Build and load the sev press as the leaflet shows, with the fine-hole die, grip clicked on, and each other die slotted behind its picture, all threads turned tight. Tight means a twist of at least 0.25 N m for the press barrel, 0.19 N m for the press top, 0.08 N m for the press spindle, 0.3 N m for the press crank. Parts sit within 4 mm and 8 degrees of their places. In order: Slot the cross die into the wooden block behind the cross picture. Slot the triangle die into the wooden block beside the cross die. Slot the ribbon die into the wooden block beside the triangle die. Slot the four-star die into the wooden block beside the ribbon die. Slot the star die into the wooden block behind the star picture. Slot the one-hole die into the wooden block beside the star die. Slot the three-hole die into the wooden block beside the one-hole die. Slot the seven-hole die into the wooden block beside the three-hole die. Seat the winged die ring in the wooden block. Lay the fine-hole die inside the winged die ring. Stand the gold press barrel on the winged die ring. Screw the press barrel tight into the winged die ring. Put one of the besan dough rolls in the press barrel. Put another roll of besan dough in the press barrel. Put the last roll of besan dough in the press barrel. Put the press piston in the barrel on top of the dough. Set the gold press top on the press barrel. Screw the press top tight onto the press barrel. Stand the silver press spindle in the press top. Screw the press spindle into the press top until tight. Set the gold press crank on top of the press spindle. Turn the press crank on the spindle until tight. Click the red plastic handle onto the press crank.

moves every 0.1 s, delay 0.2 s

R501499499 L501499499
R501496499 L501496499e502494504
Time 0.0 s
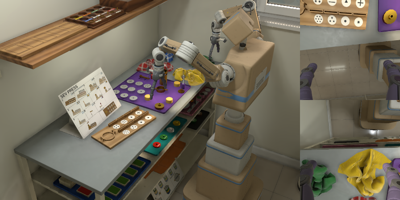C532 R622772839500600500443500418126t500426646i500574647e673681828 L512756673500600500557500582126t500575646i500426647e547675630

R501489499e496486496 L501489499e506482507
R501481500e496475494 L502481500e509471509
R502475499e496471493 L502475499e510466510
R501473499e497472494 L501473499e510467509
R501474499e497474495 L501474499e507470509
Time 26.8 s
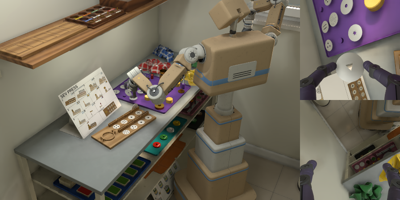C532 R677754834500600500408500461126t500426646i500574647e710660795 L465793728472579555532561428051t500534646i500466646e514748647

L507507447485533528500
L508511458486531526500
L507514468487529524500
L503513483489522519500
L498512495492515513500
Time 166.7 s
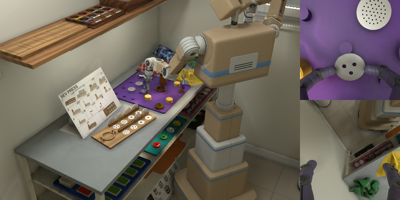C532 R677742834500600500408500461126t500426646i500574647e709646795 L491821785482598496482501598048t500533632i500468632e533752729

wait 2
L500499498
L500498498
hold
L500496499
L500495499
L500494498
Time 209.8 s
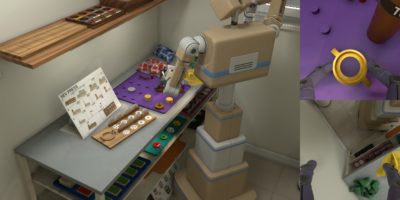C532 R677742834500600500408500461126t500426646i500574647e709646795 L521817790473585545586500552060t500539646i500462647e533763695

L471472475492487497500
L461478465492486498500
L459485460494488499500
L457488456496489500500
L458489453496490500500
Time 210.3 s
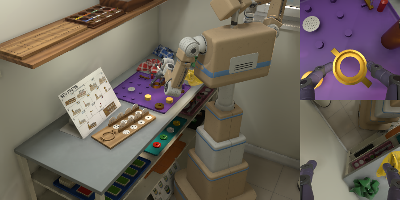C532 R677742834500600500408500461126t500426646i500574647e709646795 L505803777468589531575503566060t500538646i500462647e536764692

L461490453497491500500
L461490452497491501500
L462491452498491502500
L464491451498491501500e511502500
L465491448498491501500
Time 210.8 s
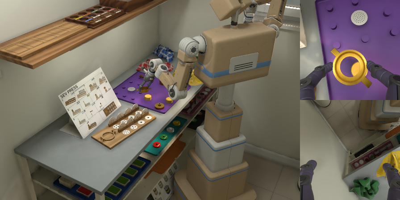C532 R677742834500600500408500461126t500426646i500574647e709646795 L486798754464591523564506576060t500538646i500462647e544766687

L466492448499492502500
L467493446499492502500
L469493446499491502500
L470494445499491502500
L471496444499491502500
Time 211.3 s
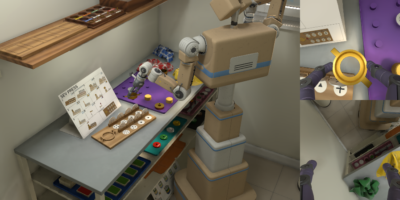C532 R677742834500600500408500461126t500426646i500574647e709646795 L466795724460590515551508586060t500538646i500462647e549767694

L473497443499491502500
L474497441500490502500
L477499442500490502500
L478501441500490502500
L479503441500490502500
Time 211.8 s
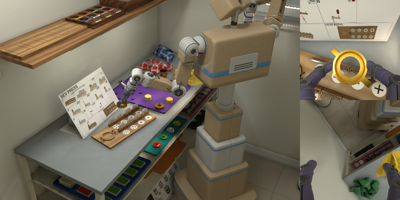C532 R677742834500600500408500461126t500426646i500574647e709646795 L453794697456589510537508592060t500538646i500462647e540765700

L481505440501489503500
L483509441502488503500
L485512441502486503500
L488517446503484503500
L491521453504483504500e486494486
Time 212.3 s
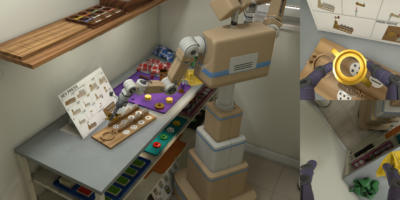C532 R677742834500600500408500461126t500426646i500574647e709646795 L442798666451587504518506598060t500538646i500462647e525760698

L495523469503485503500
L500520486502490502500
L501512495501494502500
L501503499500498501500
hold
